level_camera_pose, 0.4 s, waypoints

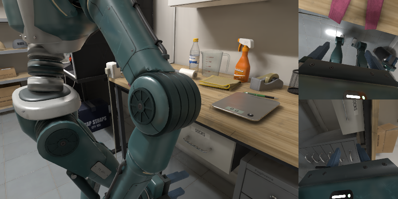R 83 427 394, 82 21 53, 18 -98 10, 50. L -116 179 836, 1 100 0, 62 -1 -78, 110. Base. Camera 1105, -1 38 92, 100 3 0
R521607349582521553518402510050 L471545459501600500562499422110 B500500500

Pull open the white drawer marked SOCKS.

R521607348582521553518402510050 B507514499
